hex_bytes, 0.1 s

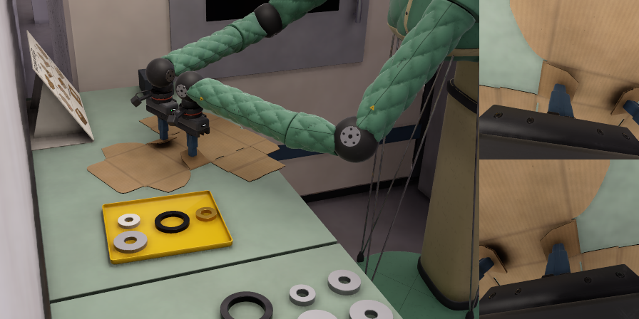R -232 842 1757, 0 100 0, -67 0 74, 0. L -135 842 1646, 0 100 0, -67 0 74, 0. Base. Camera 875, 0 47 88, 100 -1 0

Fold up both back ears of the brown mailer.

8077F982D800800800FF0802810834800800800FFF800800800
